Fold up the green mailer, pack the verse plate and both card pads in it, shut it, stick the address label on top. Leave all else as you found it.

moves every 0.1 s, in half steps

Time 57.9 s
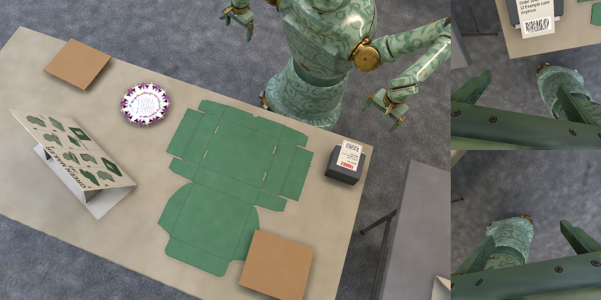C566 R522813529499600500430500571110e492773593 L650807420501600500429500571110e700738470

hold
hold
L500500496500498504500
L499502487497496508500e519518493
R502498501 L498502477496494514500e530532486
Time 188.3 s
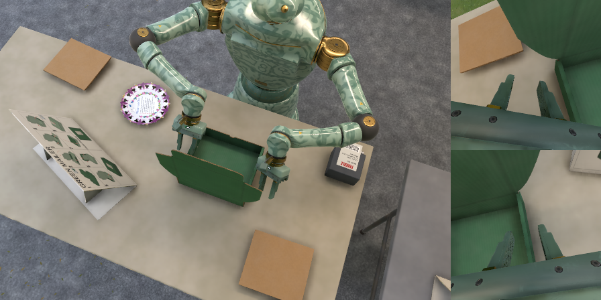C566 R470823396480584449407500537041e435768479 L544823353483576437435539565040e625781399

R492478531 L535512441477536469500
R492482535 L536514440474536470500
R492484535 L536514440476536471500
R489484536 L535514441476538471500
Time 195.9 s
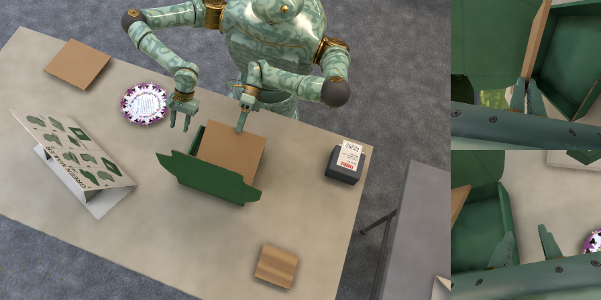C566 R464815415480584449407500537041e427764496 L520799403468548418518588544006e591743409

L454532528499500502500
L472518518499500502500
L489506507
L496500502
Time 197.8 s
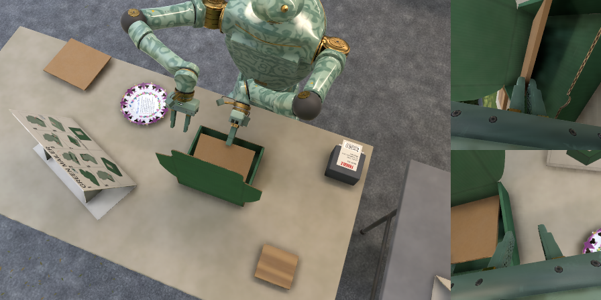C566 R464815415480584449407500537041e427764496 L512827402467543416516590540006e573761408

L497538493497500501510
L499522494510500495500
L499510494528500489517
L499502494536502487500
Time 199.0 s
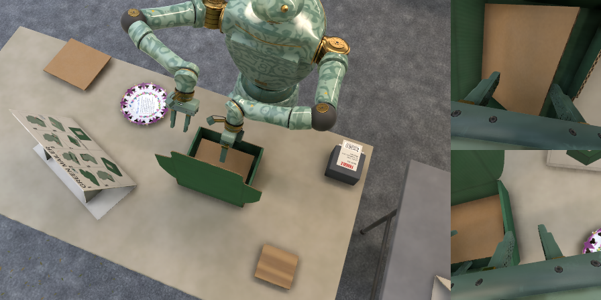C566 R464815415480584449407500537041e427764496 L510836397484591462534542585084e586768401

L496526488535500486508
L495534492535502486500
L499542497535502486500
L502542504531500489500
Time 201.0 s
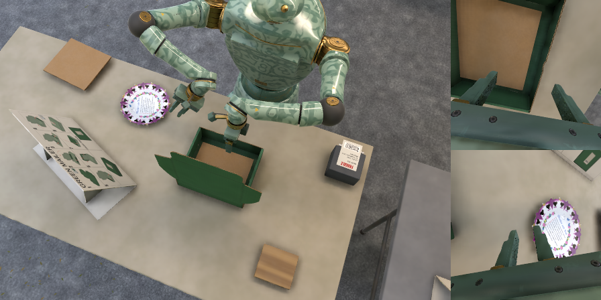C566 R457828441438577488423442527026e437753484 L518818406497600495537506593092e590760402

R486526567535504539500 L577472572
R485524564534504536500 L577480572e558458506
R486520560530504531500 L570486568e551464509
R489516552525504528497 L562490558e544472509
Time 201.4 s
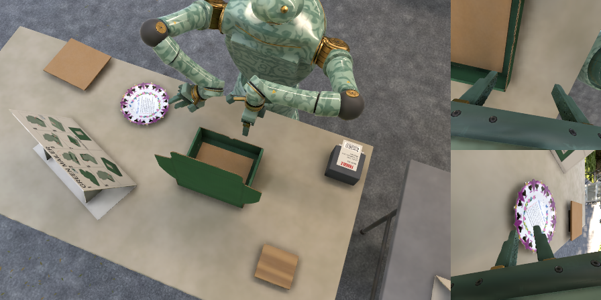C566 R454833453420560506441421512026e449750472 L534814421497600495537506593092e603752403

R493510538518502521497 L544492542e527486505
R495508523513502513497 L529496525
R498504511507500507497 L513498513501500498500
hold
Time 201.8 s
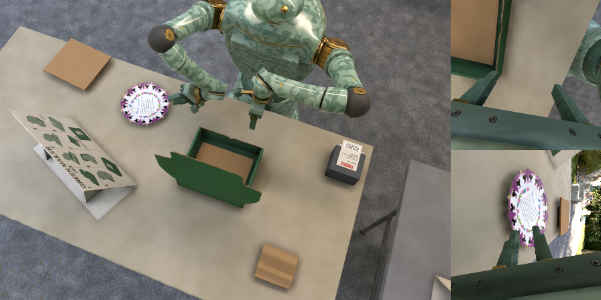C566 R453834457416553510448415506023e455751466 L539813425497600495537506593092e608749404

hold
hold
hold
hold
R493526503
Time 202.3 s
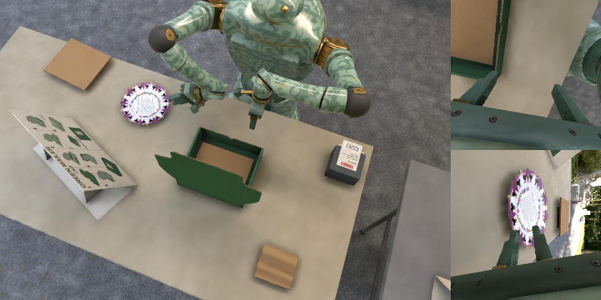C566 R453834457415552510448415506023e455751466 L539814426498600495537505593092e607749404

R485552505499502497500e475552494
R481554504e464564501
R482542503e468552506
R481522504e474532512
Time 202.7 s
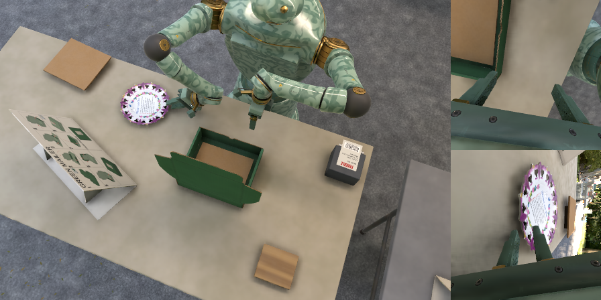C566 R450845458416553511447415507023e450762466 L539814426498600495537505593092e607749404

R478508505e471520520
R476502504e468516525
R477500502e471512524
R486498503e483508515 L502498501
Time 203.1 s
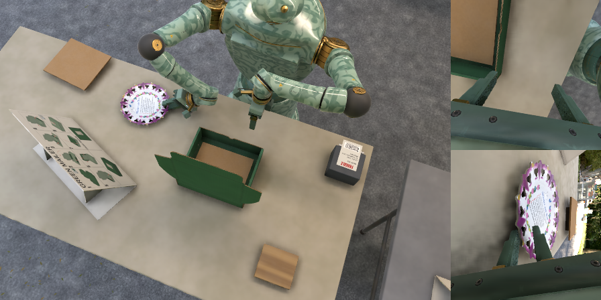C566 R445846458416553511447416507023e443765470 L539814426498600495537505593092e607749404

hold
hold
R500498500500500500477
hold
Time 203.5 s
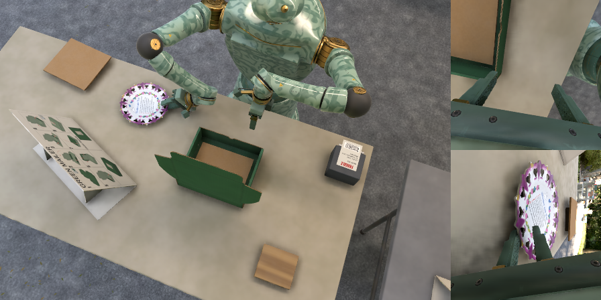C566 R444846458416553511447416507014e442766471 L539814425498600495537505593092e608749404

hold
hold
hold
hold
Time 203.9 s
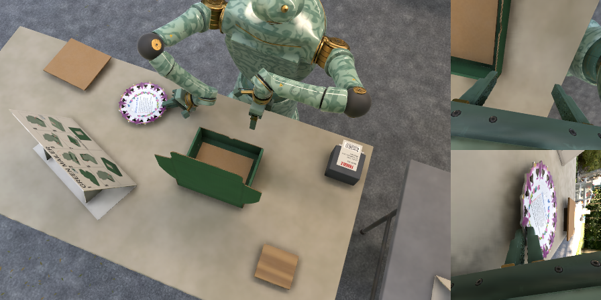C566 R444845458415552511448415506007e443765470 L539814426498600495537505593092e608749404

R499488502
R498476503
R493468503497500493500
R492464502498500492500
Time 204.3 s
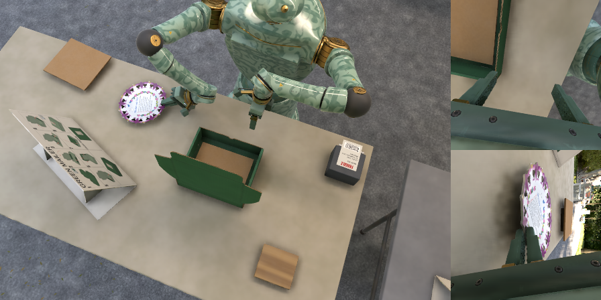C566 R443841459416553511448415507005e442761472 L539814426498600495537505593092e608749404

R489458502497500486500
R486454503497500482500e454478573
R486448503496500476500e446480589
R487444501497500472500e450488598
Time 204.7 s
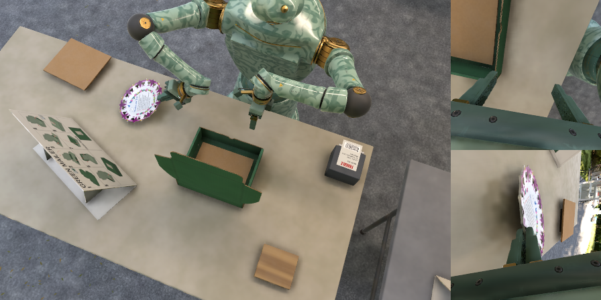C566 R440832459422562510438422508003e434756486 L539814426498600495537505593092e608749404

R487438501497500472500
R487436501497500472500
R487434501494500472500
R490434501495500473500
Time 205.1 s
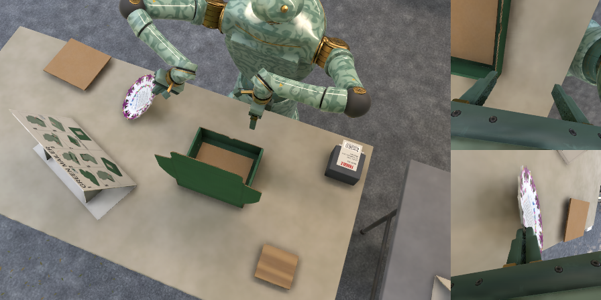C566 R438819459439579508422439510003e426755507 L539814426498600495537505593092e608749404

R493456500498500485500
R498482499
hold
R500498500499500502500
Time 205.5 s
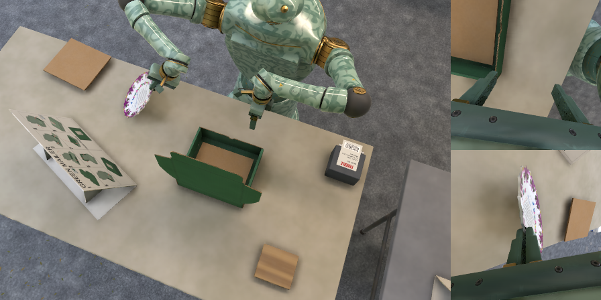C566 R437813459445583507417445510003e425754512 L539814425498600495537505593092e608749404

R501498503
hold
hold
hold
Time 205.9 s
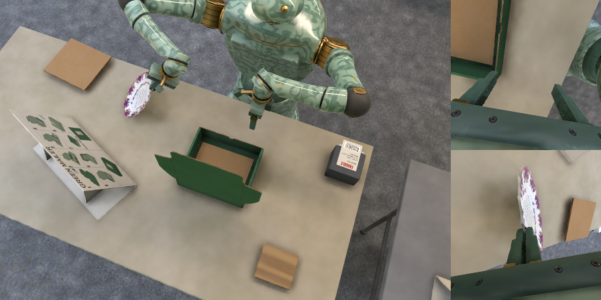C566 R437814459446584507417445511003e425755513 L539814425498600495537505593092e608749404

R505492496501494503500
R511486490501488503500
R520480480499478502500
R528476470500470500500
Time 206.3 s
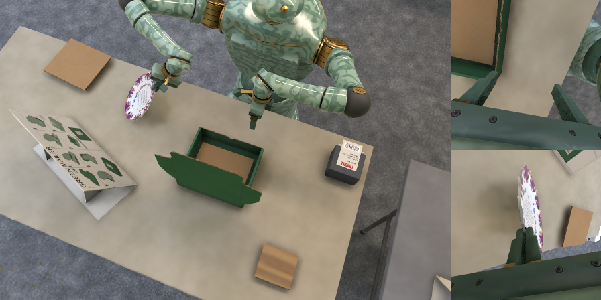C566 R439811457445583502417445503003e425754512 L539814426498600495537505593092e608749404

R533476466502464501500
R535476463499462502500
R538476462499462502500
R538476462499462502500
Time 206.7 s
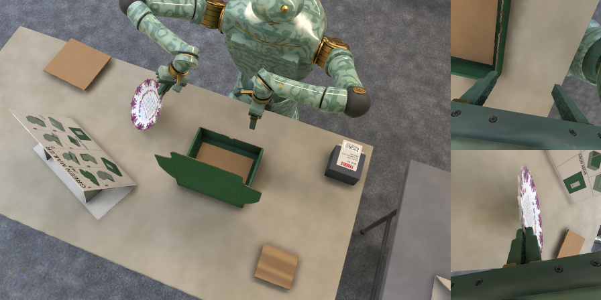C566 R447806448447583485420445477003e426753508 L539814426498600495537505593092e608749404

R539478461499462502500e501512477
R538478462499462502500e502510478
R538480462500462500500e505508477
R540480464500462500500
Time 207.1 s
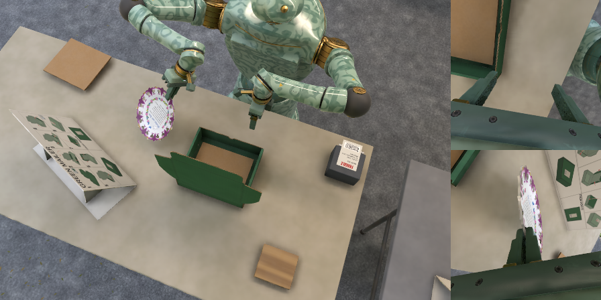C566 R455802440454584471429445456003e427755504 L539814426498600495537505593092e608749404

R538480462499462502500
R541480462499462502500
R542480460497462501500
R542482460497462501500
